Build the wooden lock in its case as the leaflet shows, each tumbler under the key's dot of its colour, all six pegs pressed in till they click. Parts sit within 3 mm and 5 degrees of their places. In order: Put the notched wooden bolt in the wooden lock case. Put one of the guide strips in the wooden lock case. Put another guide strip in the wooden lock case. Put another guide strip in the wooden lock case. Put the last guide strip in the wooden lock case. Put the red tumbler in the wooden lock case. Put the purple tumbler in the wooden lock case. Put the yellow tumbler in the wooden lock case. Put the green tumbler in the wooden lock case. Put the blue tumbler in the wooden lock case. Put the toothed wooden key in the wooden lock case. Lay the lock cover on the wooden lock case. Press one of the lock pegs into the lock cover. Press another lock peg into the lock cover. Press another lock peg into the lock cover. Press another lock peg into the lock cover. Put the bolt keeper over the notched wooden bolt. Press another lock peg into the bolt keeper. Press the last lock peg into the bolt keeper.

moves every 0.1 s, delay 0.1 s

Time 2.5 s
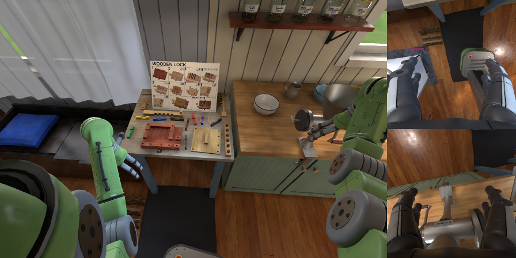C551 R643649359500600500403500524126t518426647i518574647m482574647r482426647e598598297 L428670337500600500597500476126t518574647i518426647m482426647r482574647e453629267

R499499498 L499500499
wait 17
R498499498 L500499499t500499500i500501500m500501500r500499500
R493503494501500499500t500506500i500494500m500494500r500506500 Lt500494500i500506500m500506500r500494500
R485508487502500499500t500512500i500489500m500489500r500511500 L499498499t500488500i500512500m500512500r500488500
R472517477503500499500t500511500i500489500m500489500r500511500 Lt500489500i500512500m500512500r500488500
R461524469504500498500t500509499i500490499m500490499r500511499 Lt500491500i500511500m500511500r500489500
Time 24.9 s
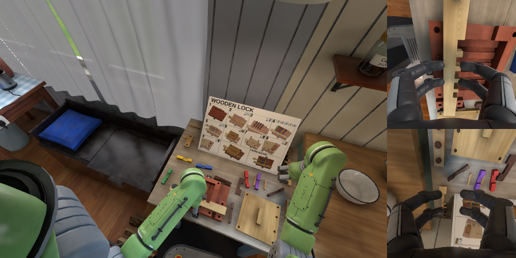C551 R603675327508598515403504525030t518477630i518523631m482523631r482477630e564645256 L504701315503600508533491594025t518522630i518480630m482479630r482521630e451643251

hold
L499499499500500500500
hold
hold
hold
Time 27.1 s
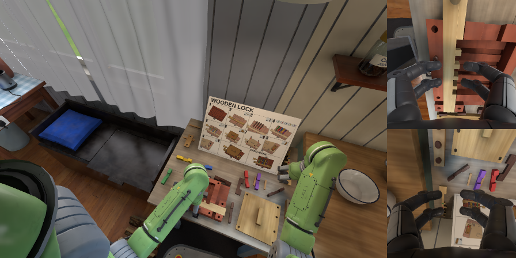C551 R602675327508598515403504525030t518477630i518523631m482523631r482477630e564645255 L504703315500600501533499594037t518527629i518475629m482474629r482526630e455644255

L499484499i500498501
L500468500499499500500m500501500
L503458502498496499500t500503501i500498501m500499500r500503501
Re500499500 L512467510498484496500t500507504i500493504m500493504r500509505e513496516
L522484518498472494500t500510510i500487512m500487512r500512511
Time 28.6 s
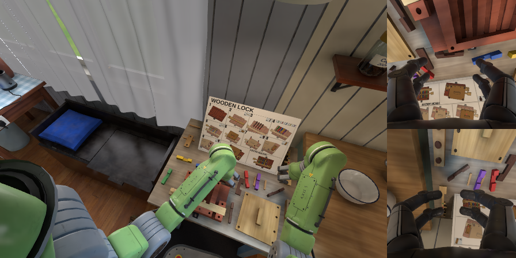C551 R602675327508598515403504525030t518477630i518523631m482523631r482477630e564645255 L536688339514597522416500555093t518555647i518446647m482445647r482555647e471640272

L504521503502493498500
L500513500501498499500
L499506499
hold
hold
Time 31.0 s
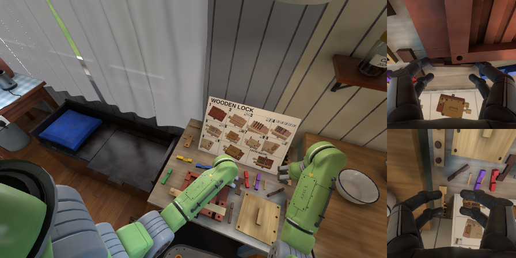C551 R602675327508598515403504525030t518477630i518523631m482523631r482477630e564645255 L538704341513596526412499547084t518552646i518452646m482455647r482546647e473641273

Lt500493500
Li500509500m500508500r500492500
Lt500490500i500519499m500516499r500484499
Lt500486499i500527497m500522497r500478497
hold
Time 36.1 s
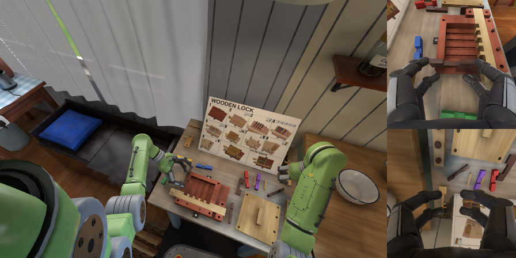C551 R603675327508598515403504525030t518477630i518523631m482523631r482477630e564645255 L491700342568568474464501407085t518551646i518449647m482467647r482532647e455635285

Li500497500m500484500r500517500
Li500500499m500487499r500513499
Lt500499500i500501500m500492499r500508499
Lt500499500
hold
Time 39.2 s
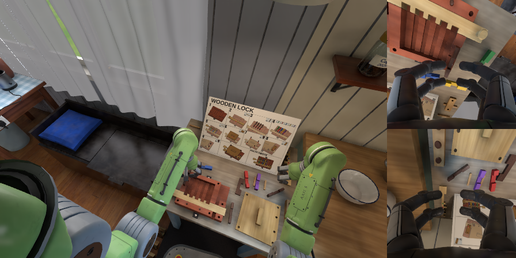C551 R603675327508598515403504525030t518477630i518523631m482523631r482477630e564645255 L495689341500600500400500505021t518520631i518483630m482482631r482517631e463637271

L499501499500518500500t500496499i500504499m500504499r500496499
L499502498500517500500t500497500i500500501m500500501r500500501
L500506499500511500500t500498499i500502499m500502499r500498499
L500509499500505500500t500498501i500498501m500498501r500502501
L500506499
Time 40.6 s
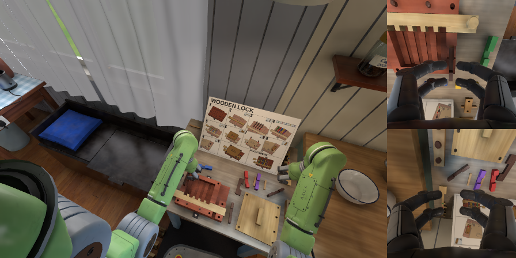C551 R602675327508598515403504525030t518477630i518523631m482523631r482477630e564645255 L495692341500600500407500536015t518516631i518484631m482484631r482516631e463639271

L500514498
L499515498500501499500
L499512498
hold
L500502499
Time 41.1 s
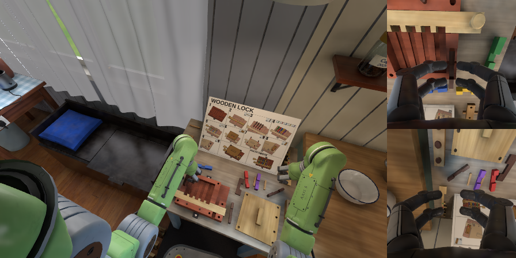C551 R603675327508598515403504525030t518477630i518523631m482523631r482477630e564645255 L495698341500600500407500536015t518516631i518484631m482484631r482516631e463640271

L499500499
Lt500497500i500503500m500503500r500497500
Lt500495500i500505500m500505500r500495500
Lt500495500i500505500m500505500r500495500
Lt500496500i500505500m500505500r500495500
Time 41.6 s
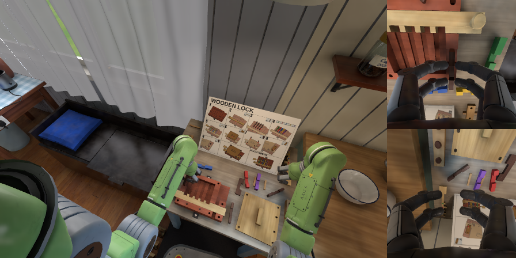C551 R602675327508598515403504525030t518477630i518523631m482523631r482477630e564645255 L495698341500600500407500536009t518512631i518487631m482487631r482513631e463640270

Lt500499500i500505500m500505500r500495500
Lt500501499i500502499m500502499r500498499
Lt500498497i500505496m500505496r500494496
hold
L500499499i500503498r500495497
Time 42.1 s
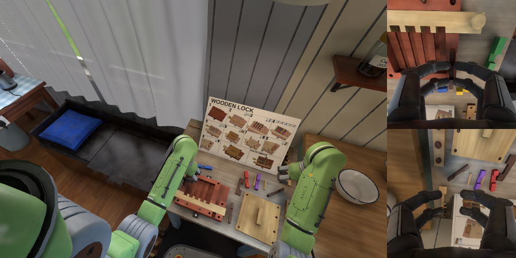C551 R603675327508598515403504525030t518477630i518523631m482523631r482477630e564645255 L495698341500600500407500536005t518511630i518490630m482490630r482511631e463640271

L500493499i500504498m500505497
L502487498t500497499i500505498m500506497r500494497
L514486489498500497500t500496498i500506497m500507496r500493496
L528488479496500493500i500507496m500508496r500492495
L538493473494500491500t500495497m500509495r500491494e502500497
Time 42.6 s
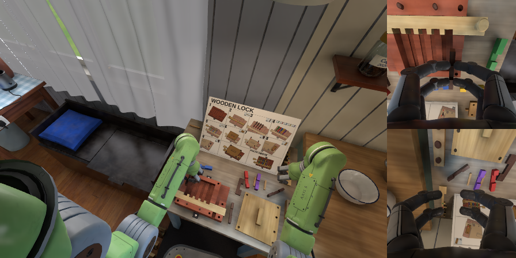C551 R603675327508598515403504525030t518477630i518523631m482523631r482477630e564645255 L499693337503600498407504536005t518511630i518490630m482490630r482510631e463639270

L540498472493500491500i500509495r500490494e503501498
L535503476494500492500m500510495e503501498
L526506482496500493500e501502498
L515509489
L506509495499500498500
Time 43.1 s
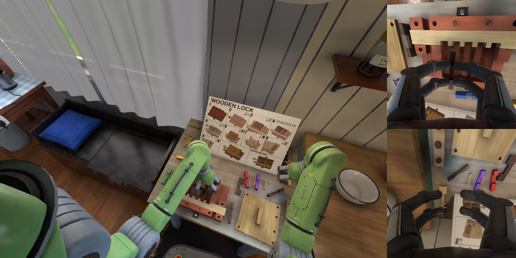C551 R602675327508598515403504525030t518477630i518523631m482523631r482477630e564645255 L517694325517598489408519535005t518511630i518490630m482490630r482510631e464639268

L501505498
L499501499
L499500499500500499500
hold
hold
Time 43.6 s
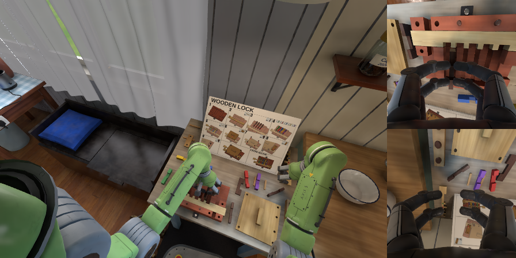C551 R602675327508598515403504525030t518477630i518523631m482523631r482477630e564645255 L518696325518598489409521535005t518511630i518490630m482490630r482510631e464640268

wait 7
L499502499499499499500
L499504499498498498500
hold
L500501500
L500501500
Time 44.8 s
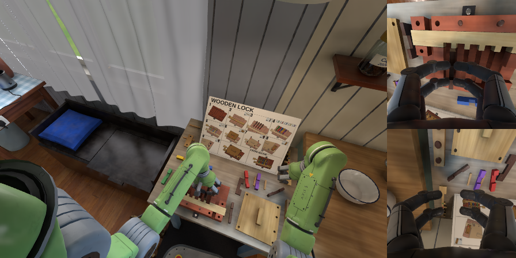C551 R603675327508598515403504525030t518477630i518523631m482523631r482477630e564645255 L518697325520597487409523533005t518511630i518490630m482490630r482510631e464640268

L500503500501500500500
L499505499502500499500
L499506499503500499500
L499508498503500499500
L499508498
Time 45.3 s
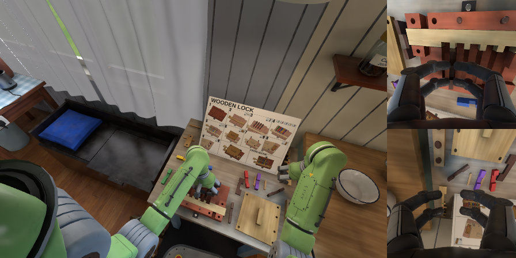C551 R602675327508598515403504525030t518477630i518523631m482523631r482477630e564645255 L518700325521597490409523534005t518511630i518490630m482490631r482510631e463641267

L499506499
hold
L499501499501500500500
L498500500
L497500500
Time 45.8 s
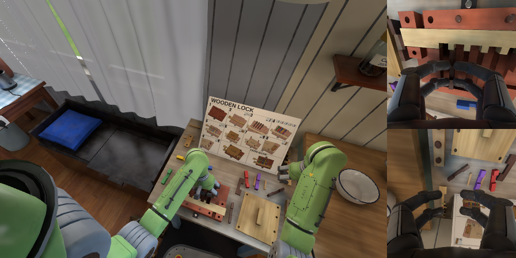C551 R602675327508598515403504525030t518477630i518523631m482523631r482477630e564645255 L518703325521597491409523534005t518511630i518490630m482490631r482510631e462641266

L498500500t500495498m500510494r500489493
L499501499501500502500
L500501499502500504500
L502501498503500509500
L503500498504500512500
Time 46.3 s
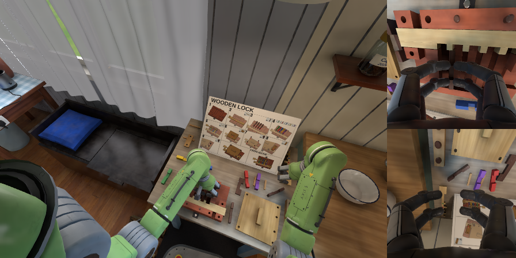C551 R602675327508598515403504525030t518477630i518523631m482523631r482477630e564645255 L518703325517598493408518534005t518511631i518490630m482490630r482511631e463641266

L502500498503500508500
hold
hold
hold
hold
hold
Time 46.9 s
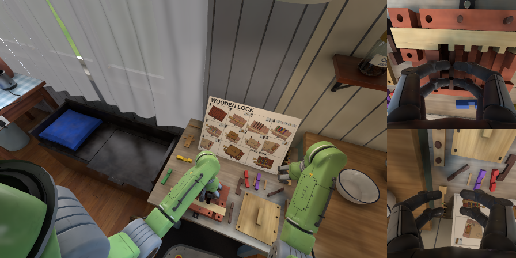C551 R603675327508598515403504525030t518477630i518523631m482523631r482477630e564645255 L519703325507600496407508535004t518511631i518490630m482490630r482511631e465641267

hold
R499503499499504500500t500506500i500495500m500495500r500505500 Lt500498498i500505497m500505497r500494496
R498507499499510501500 Lt500500501i500501500m500501500r500499500
R496513499498518502500i500495500m500495500 Lt500501500i500499500m500499500r500501500
R494519498496526503500t500503500i500496500m500496500r500504500 Lt500502500i500498500m500498500r500502500
R494524498496531504500t500499500i500497499m500497499r500503499 Lt500503500i500497500m500497500r500503500
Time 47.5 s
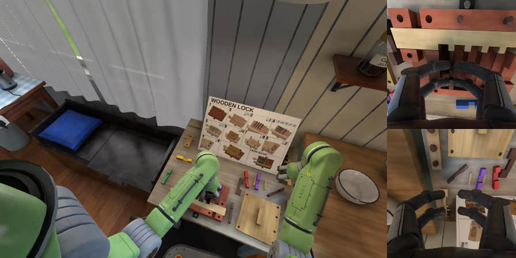C551 R602678327509599512408503539020t518482630i518518631m482518631r482481630e564645256 L519703325507600496407508535005t518511631i518490631m482490631r482511631e465641267

R494526498497533504500t500505497i500488494m500488494r500511495 Lt500504500i500495500m500495500r500505500
R494525497497533505500t500498500i500499500m500499500r500501500
R495524497498532505500t500504498i500493497m500493497r500507497 Lr500502500
R496521498499527505500t500499502i500505503m500505503r500496503
R496518497500521504500 L500498499501500501500
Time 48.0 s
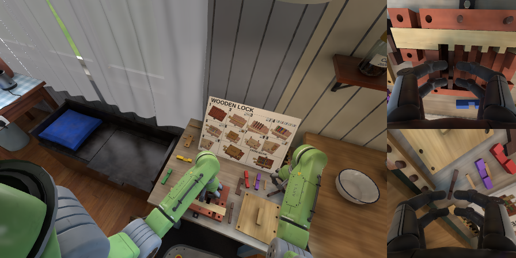C551 R599692326504600501446501584012t518484629i518512629m482512629r482487628e564645257 L519703325507600496407508535014t518515631i518485631m482485630r482516631e465641267

R497513498500513502500 L500491499502500503500
R498510499500506501500 L497483501502500504500
R499505499 L484478510502500504500
L468476519501500504500
L456478526
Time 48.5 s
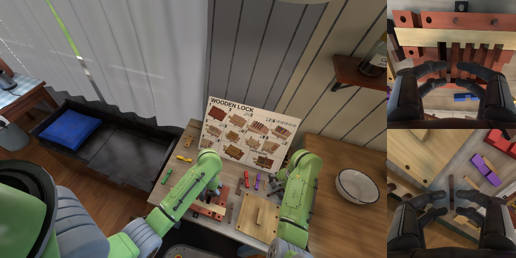C551 R598699325499600500465500594015t518484631i518515630m482515630r482485631e564645257 L516697327502600500406502535015t518515631i518485631m482484631r482515631e465640268

L450481530
R499499500 L448482531
L448482531
L449482531
L449481531501500501500
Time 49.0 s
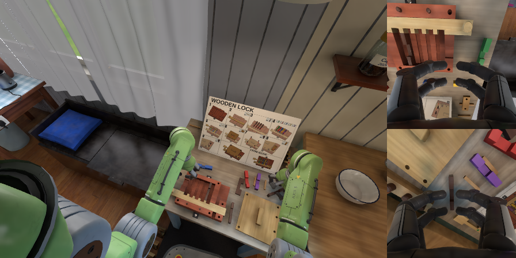C551 R598699325500600500465500594015t518484631i518515630m482515630r482485631e564645256 L490687342501600499406501535015t518515631i518485631m482484631r482515631e463637272

Re500499501 L449482530503500501500e494499519
L451483528506500501500
L457485524509500501500
L466487519511500501500
L477491512510500501500
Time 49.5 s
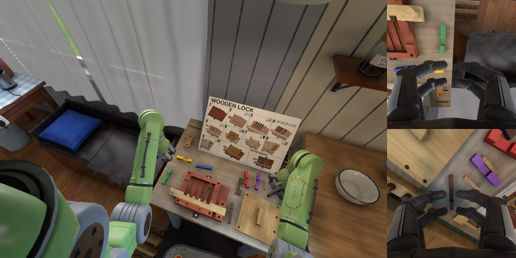C551 R598700325500600500465500594015t518484631i518515630m482515630r482485631e564645256 L463677359501600509406498535015t518515631i518485631m482484631r482515631e458637279

L486494507507500501500
L494497503
hold
hold
hold
